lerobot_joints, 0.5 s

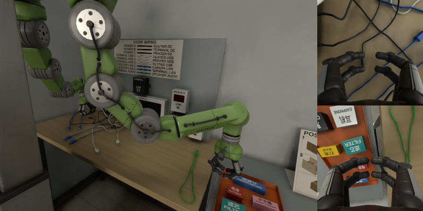R joints 57 6 29 71 134 131 -4, 339 -574 923, 5 0 -100, 17 99 0, 3, tips 19 -9 131, 18 10 130, -18 9 131, -18 -9 130. L joints 37 32 1 62 149 129 105, 503 432 890, 3 -29 -96, -99 -10 0, 21, tips 18 18 131, 18 -19 130, -18 -18 131, -18 18 131. Torso joints 823. Base. Camera -247 -581 1336, 85 46 -28, 49 -87 6
{"right_j1.pos": 56.8, "right_j2.pos": 6.1, "right_j3.pos": 29.3, "right_j4.pos": 70.5, "right_j5.pos": 134.4, "right_j6.pos": 131.2, "right_j7.pos": -4.2, "right_grip.pos": 2, "right_thumb_x.pos": 18.7, "right_thumb_y.pos": -9.3, "right_thumb_z.pos": 130.7, "right_index_x.pos": 18.4, "right_index_y.pos": 9.7, "right_index_z.pos": 130.1, "right_middle_x.pos": -18.4, "right_middle_y.pos": 9.5, "right_middle_z.pos": 130.6, "right_ring_x.pos": -18.4, "right_ring_y.pos": -9.4, "right_ring_z.pos": 130.5, "left_j1.pos": 36.7, "left_j2.pos": 31.6, "left_j3.pos": 1.0, "left_j4.pos": 61.6, "left_j5.pos": 148.7, "left_j6.pos": 129.0, "left_j7.pos": 105.2, "left_grip.pos": 16, "left_thumb_x.pos": 18.4, "left_thumb_y.pos": 18.2, "left_thumb_z.pos": 130.6, "left_index_x.pos": 18.4, "left_index_y.pos": -18.5, "left_index_z.pos": 130.4, "left_middle_x.pos": -18.4, "left_middle_y.pos": -18.4, "left_middle_z.pos": 130.6, "left_ring_x.pos": -18.4, "left_ring_y.pos": 18.3, "left_ring_z.pos": 130.6, "t1.pos": 823.2, "forward.pos": 0.0, "left.pos": 0.0, "turn_left.pos": 0.0}

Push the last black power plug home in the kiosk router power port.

{"right_j1.pos": 56.9, "right_j2.pos": 6.0, "right_j3.pos": 29.3, "right_j4.pos": 70.6, "right_j5.pos": 134.4, "right_j6.pos": 131.2, "right_j7.pos": -4.3, "right_grip.pos": 2, "right_thumb_x.pos": 18.7, "right_thumb_y.pos": -9.6, "right_thumb_z.pos": 130.4, "right_index_x.pos": 18.4, "right_index_y.pos": 9.9, "right_index_z.pos": 130.3, "right_middle_x.pos": -18.4, "right_middle_y.pos": 9.0, "right_middle_z.pos": 130.3, "right_ring_x.pos": -18.4, "right_ring_y.pos": -9.7, "right_ring_z.pos": 130.3, "left_j1.pos": 35.4, "left_j2.pos": 36.8, "left_j3.pos": -1.1, "left_j4.pos": 55.8, "left_j5.pos": 152.2, "left_j6.pos": 123.3, "left_j7.pos": 109.0, "left_grip.pos": 16, "left_thumb_x.pos": 18.4, "left_thumb_y.pos": 18.3, "left_thumb_z.pos": 130.7, "left_index_x.pos": 18.4, "left_index_y.pos": -18.7, "left_index_z.pos": 130.5, "left_middle_x.pos": -18.4, "left_middle_y.pos": -18.6, "left_middle_z.pos": 130.7, "left_ring_x.pos": -18.4, "left_ring_y.pos": 18.5, "left_ring_z.pos": 130.8, "t1.pos": 823.1, "forward.pos": 0.1, "left.pos": 0.0, "turn_left.pos": 0.0}
